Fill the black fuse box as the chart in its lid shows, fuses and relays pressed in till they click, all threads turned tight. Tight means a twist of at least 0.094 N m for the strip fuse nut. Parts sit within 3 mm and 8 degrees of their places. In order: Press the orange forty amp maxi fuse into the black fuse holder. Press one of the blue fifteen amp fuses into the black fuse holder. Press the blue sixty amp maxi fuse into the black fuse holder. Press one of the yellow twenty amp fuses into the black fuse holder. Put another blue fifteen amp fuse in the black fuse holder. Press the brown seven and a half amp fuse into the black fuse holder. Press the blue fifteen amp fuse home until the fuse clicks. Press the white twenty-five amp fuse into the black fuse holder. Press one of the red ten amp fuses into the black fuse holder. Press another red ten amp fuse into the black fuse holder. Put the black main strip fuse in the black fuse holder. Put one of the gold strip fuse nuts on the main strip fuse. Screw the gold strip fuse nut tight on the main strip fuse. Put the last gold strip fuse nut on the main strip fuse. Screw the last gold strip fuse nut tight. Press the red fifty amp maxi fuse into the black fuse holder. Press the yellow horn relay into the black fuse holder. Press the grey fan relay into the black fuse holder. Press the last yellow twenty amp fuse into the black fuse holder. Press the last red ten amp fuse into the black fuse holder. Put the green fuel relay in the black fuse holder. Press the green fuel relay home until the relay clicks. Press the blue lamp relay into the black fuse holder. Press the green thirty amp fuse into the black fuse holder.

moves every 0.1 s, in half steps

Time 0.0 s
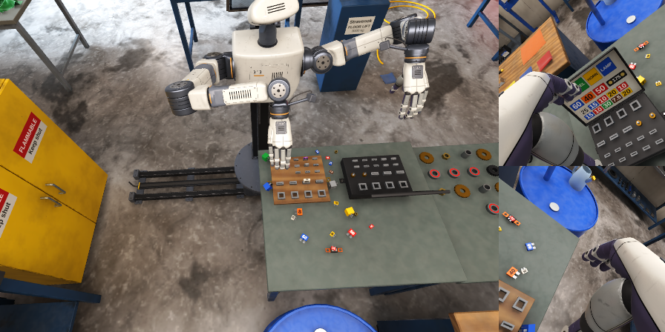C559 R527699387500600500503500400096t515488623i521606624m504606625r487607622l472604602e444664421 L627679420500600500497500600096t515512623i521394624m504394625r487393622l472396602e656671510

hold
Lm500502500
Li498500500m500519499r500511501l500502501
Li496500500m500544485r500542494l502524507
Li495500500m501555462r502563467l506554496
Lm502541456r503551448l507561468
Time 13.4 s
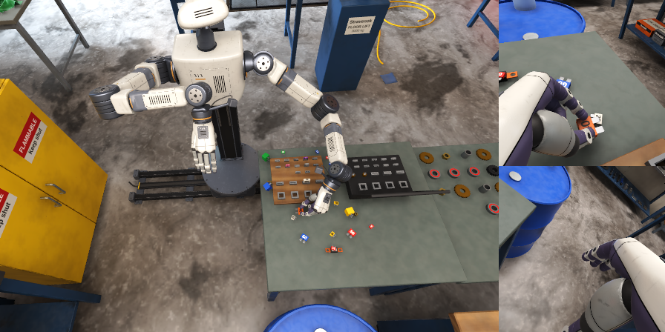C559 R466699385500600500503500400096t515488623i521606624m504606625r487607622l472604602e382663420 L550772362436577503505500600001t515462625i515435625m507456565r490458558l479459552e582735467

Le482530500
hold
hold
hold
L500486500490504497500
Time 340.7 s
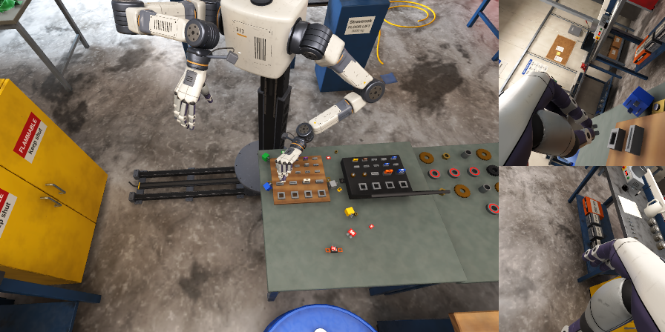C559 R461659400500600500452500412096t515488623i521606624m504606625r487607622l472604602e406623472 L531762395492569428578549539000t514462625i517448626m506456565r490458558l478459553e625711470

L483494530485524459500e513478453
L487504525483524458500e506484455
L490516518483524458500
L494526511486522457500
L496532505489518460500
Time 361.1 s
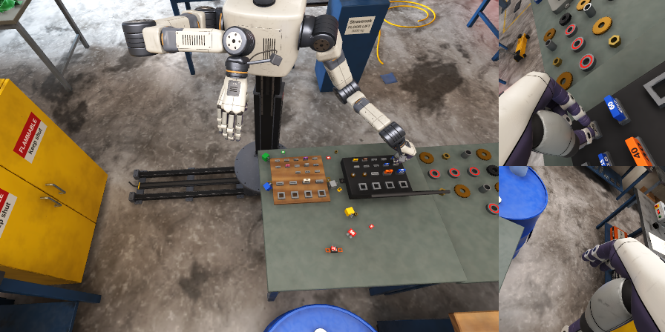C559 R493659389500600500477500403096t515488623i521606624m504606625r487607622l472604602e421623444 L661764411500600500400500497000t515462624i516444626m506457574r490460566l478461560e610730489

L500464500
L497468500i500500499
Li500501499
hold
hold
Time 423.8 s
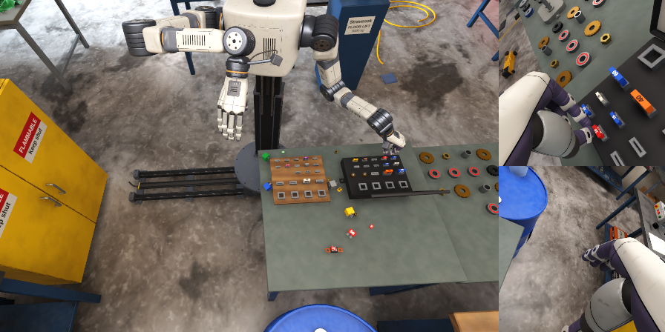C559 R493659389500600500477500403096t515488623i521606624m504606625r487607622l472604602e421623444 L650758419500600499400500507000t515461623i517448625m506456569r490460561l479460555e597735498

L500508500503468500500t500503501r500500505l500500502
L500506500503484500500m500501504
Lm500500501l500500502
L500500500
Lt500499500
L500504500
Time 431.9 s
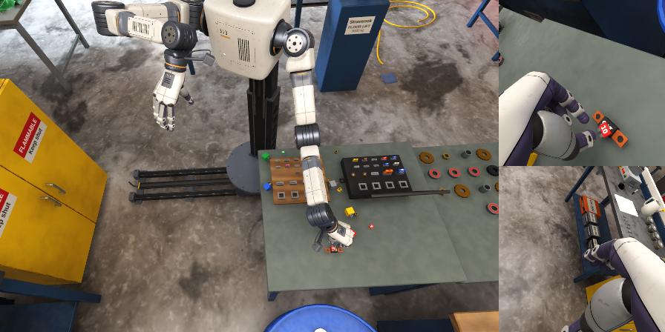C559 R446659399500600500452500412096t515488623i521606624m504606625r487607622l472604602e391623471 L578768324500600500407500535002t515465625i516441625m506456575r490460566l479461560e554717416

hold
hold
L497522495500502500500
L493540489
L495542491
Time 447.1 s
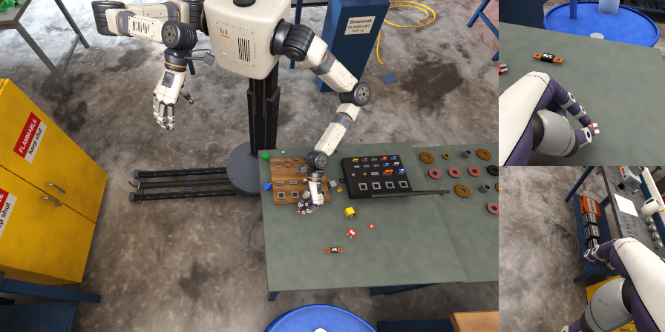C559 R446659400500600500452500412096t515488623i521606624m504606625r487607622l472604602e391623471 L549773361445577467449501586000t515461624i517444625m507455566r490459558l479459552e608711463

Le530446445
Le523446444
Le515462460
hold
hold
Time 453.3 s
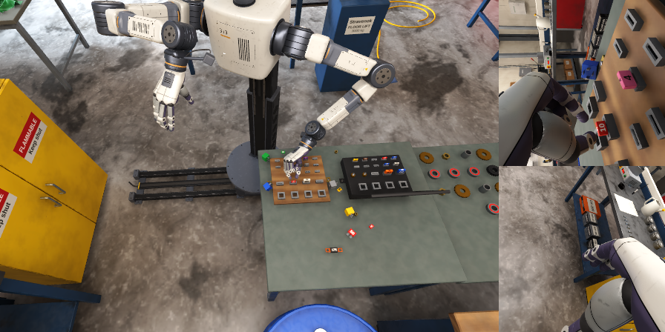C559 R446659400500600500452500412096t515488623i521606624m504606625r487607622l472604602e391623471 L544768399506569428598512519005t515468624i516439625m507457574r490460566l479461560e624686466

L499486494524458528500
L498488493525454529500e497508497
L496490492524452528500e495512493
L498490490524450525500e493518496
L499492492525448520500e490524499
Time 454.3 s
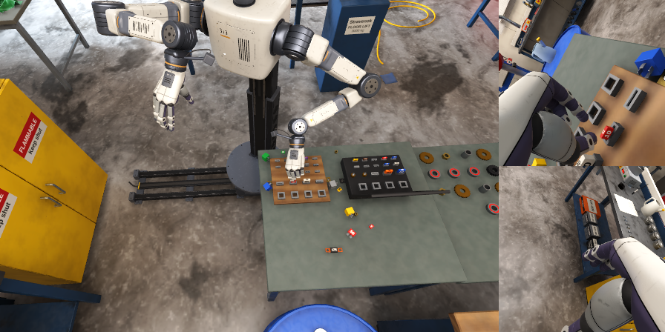C559 R446659400500600500452500412096t515488623i521606624m504606625r487607622l472604602e391623471 L544764397521595476531517594006t515469624i516438625m507457574r490460566l479461560e616701467

L499492492516444503500e442576501
L499494492516446500500e437574494
L499502494511460499500
L498510496507474498500
L500510500504488498500
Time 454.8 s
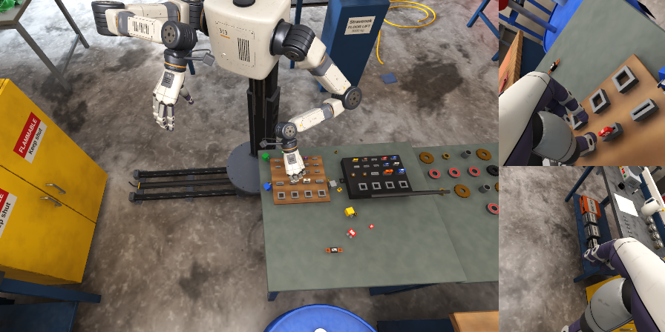C559 R446659400500600500452500412096t515488623i521606624m504606625r487607622l472604602e391623471 L544765396525597495494507600006t515469624i516438625m507457574r490460566l479461560e602718467

hold
hold
hold
L501518498498502499500
L504536498498504499500
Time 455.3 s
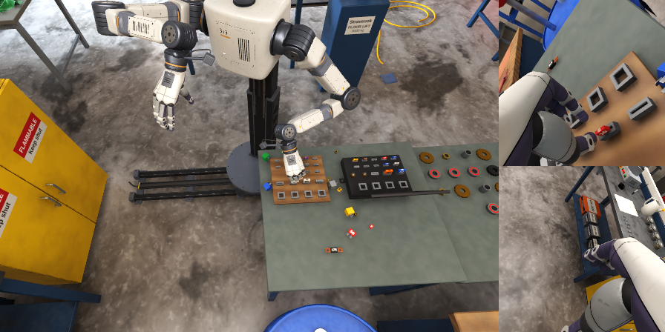C559 R446659400500600500452500412096t515488623i521606624m504606625r487607622l472604602e391623471 L544768396526596495495507600006t515469624i516438625m507457574r490460566l479461560e601719467

L504542498500504500500
L503534500
L502520501
hold
hold
Lt500496500i500504500
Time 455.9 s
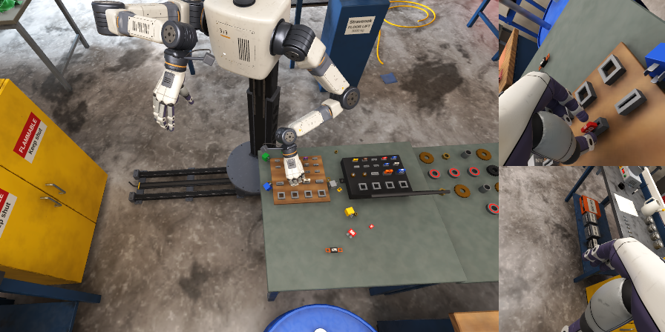C559 R446659400500600500452500412096t515488623i521606624m504606625r487607622l472604602e391623471 L544773396526596495496507600006t515469624i516438625m507457574r490460566l479461560e601719469

hold
Lt500496500i500504500
Lt500496500i501505500
hold
Lt500496500i501505500
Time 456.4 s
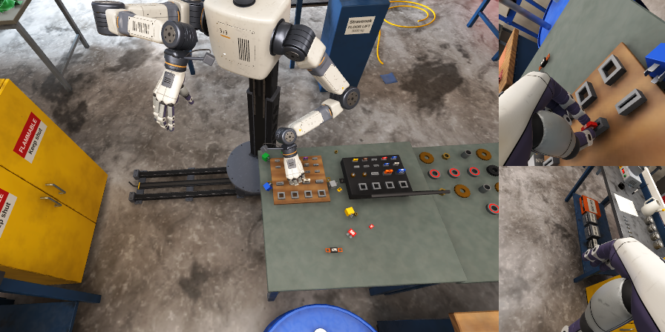C559 R446659400500600500452500412096t515488623i521606624m504606625r487607622l472604602e391623471 L544773396526596495496507600000t515463624i516444626m507457574r490460566l479461560e601719469

Lt500499500i500503500
Lt500496498i500505498r500500499l500499499
Lt501491497i502509496m500500497r500500497l500500498
Lt501487496i502512495l501500497
L500498500t501488496m500500497r500500497l501500497
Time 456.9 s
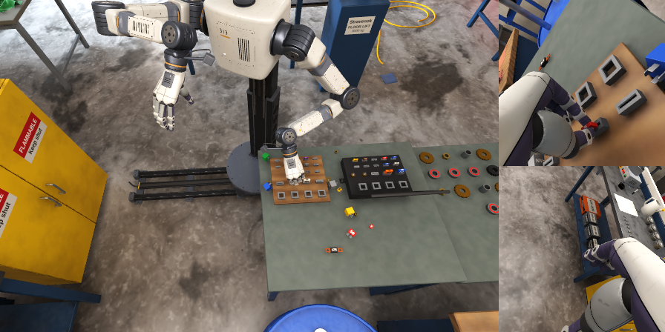C559 R446659400500600500452500412096t515488623i521606624m504606625r487607622l472604602e391623471 L544773396526596495496507600000t515462624i517446625m507457572r490460564l479461558e601719469

L500492500t501488496m500500497r500500497
L500484500m500500497r500500497l501500497
L500476500m500500497r500500497
L500472500e507492488
L500480500m500500497r500499497l500500498
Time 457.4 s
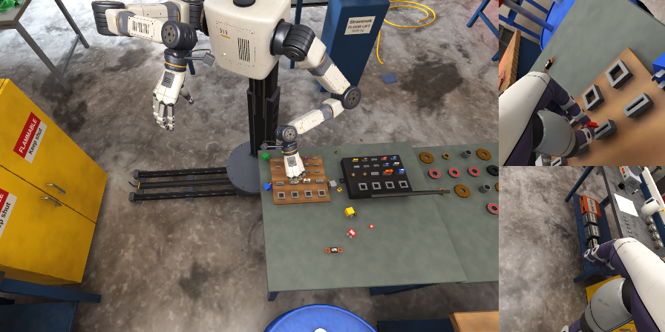C559 R446659400500600500452500412096t515488623i521606624m504606625r487607622l472604602e391623471 L544769396526596494496507600000t515461624i516446625m507457568r490460560l480461554e602718468

hold
hold
Lt502489496m500499498r499499499l500499499
hold
B501499501
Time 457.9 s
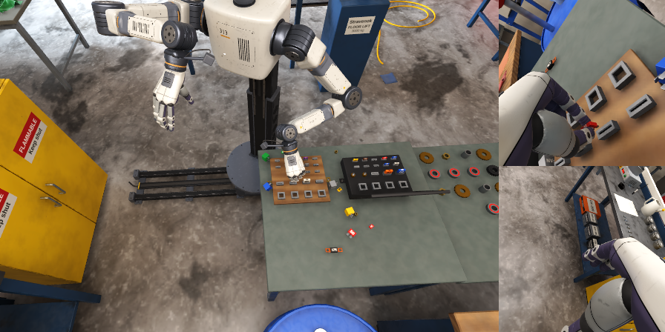C559 R446659400500600500452500412096t515488623i521606624m504606625r487607622l472604602e391623471 L544768396526596494496507600000t515461624i516446625m507456564r490459557l479460552e603718467

L498500499500502500500m500499498r500499499l500499499 B501498503
L498500496 B502496506
L498500496500504500500 B503495508
L498500493500506500500r500498499l500499499 B504493510
L498500493 B505492512
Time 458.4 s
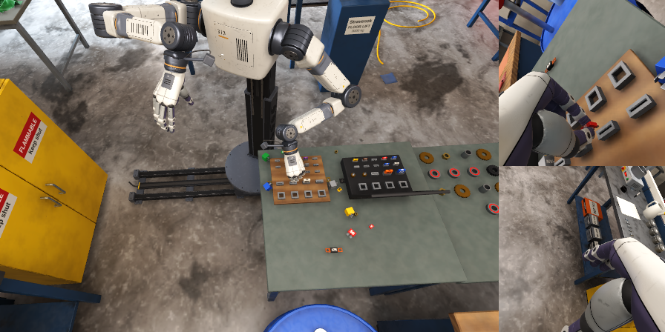C559 R446659398500600500455500411096t515488623i521606624m504606625r487607622l472604602e389623469 L544768396526596494497507600000t515461624i516446625m507455562r490457556l478459551e602717468

L498500493500504500500 B506490513
L498500490500506500500 B506489515
L498500490500508500500 B506488517
L498500490500508500500 B506487518
L499500489500508500500 B507486519
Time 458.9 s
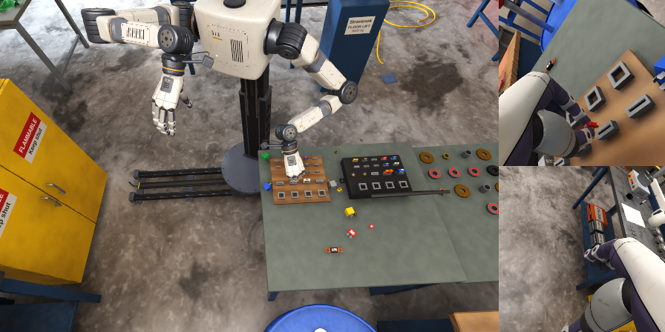C559 R446659395500600500460500408096t515488623i521606624m504606625r487607622l472604602e386623462 L544768396526596494497507600000t515461624i516446625m507455562r490457556l478458550e599716472

L499500486500508500500 B507486520
L497500485500508500500 B507485520
L496500483500508500500 B506485520
L497500485500508500500 B506485520
L499500486500508500500 B506485520
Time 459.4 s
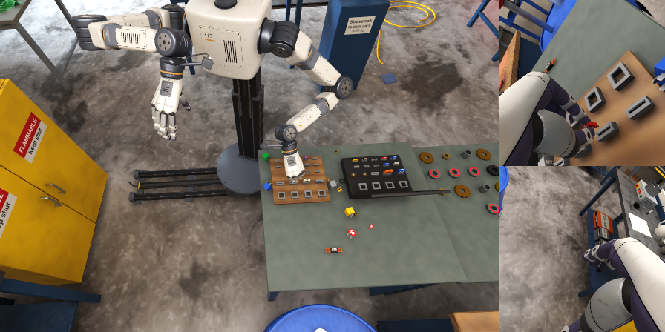C559 R446659391500600500467500405096t515488623i521606624m504606625r487607622l472604602e381623454 L544768396526596495497507600000t515461624i516446625m507455562r490457556l478458550e594714477

L499500486500508500500 B506485519
L499500486500508500500 B505486518
L497500485500506500500 B504487517
L499500486500506500500 B504488516
L499500489500506500500 B504489514
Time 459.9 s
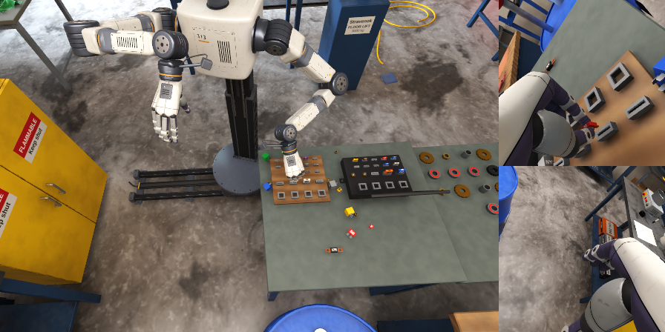C559 R447659389500600500474500404096t515488623i521606624m504606625r487607622l472604602e378623447 L544768396526596495497506600000t515461624i516446625m507455562r490457556l478458550e590713481

L499500489500504500500 B503490512
L499500492500504500500 B502492511
L499500494 B502494509
L501500496500502500500 B502495506
L499500494 B501497504
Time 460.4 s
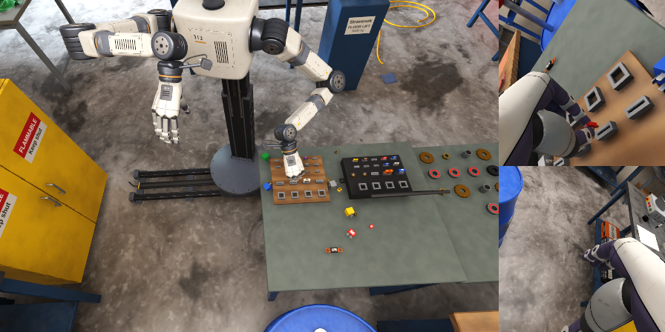C559 R447659388500600500477500403096t515488623i521606624m504606625r487607622l472604602e376623443 L544768396526596495496506600000t515461624i516446625m507455562r490457556l478458550e587713484

L500500497
hold
hold
hold
hold
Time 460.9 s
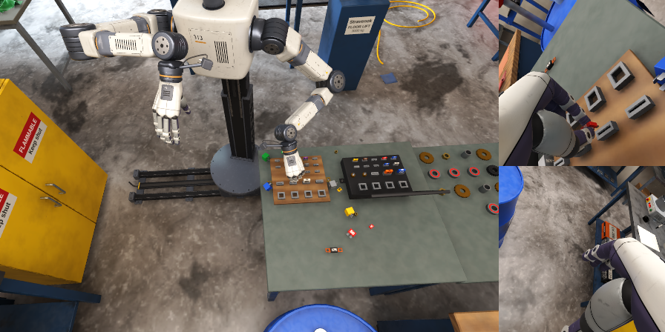C559 R448659388500600500477500403096t515488623i521606624m504606625r487607622l472604602e376623443 L544768396526596495496506600000t515461624i516446625m507455562r490457556l478458550e587713484

hold
Le491510508
Le473530527
Le453544541
Le442550545
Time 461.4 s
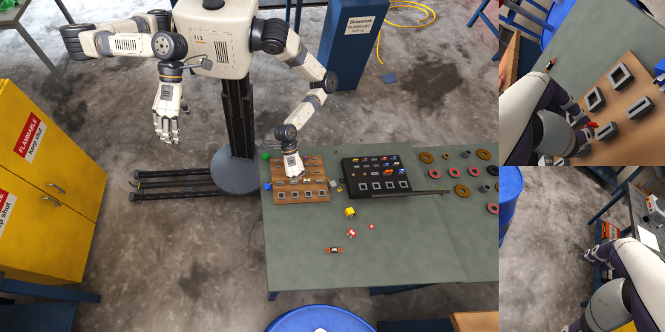C559 R448659388500600500477500403096t515488623i521606624m504606625r487607622l472604602e376623443 L544768396526596495496506600000t515461624i516446625m507455562r490457556l478458550e581718489

Le439548543
Le434546539
Le429542535
Le425540531
Le422536528
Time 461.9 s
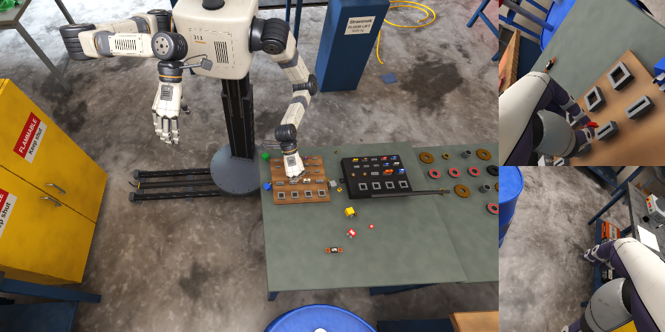C559 R448659388500600500477500403096t515488623i521606624m504606625r487607622l472604602e376623443 L544768396526596495496506600000t515461624i516446625m507455562r490457556l478458550e563730499

Le425530521
hold
Le482506503
hold
hold
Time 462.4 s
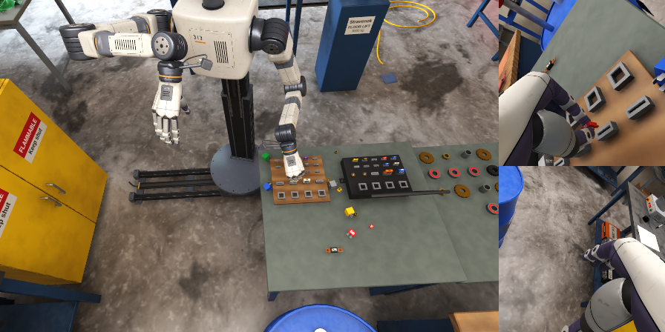C559 R448659388500600500477500403096t515488623i521606624m504606625r487607622l472604602e376623443 L544768396526596495496506600000t515461624i516446625m507455562r490457556l478458550e553734501

hold
L502484501
L507468501
L530464504
L556470508
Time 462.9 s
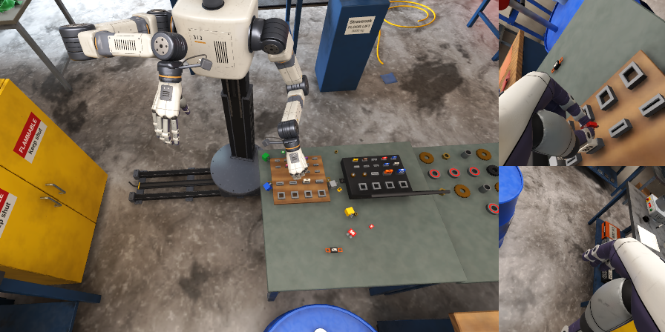C559 R447659388500600500477500403096t515488623i521606624m504606625r487607622l472604602e376623443 L548762397526596495496506600000t515461624i516446625m507455562r490457556l478458550e556733501

L578482510
L586492512
L588500513
L589500512
L589500512
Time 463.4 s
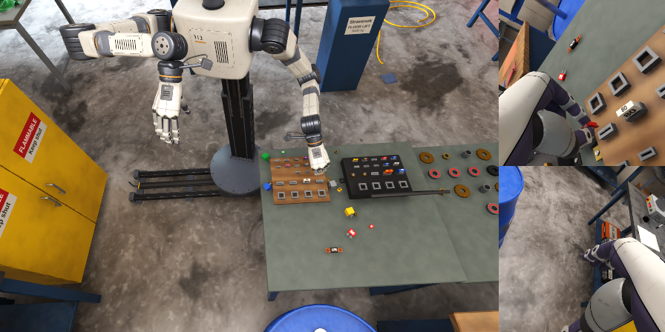C559 R448659388500600500477500403096t515488623i521606624m504606625r487607622l472604602e376623443 L571760400526596495496506600000t515461624i516446625m507455562r490457556l478458550e568725507

L586500512
L589500512
L591500513
L589500512
L588500513
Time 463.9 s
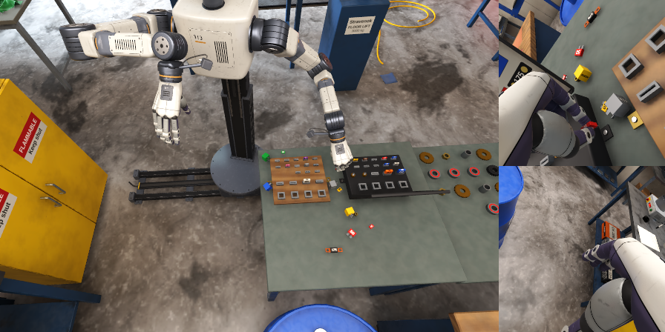C559 R448659388500600500477500403096t515488623i521606624m504606625r487607622l472604602e376623443 L595760404526596495496506600000t515461624i516446625m507455562r490457556l478458550e579715512

L588500513
L588500513
L589500512501500498500
L589500512
L589500512
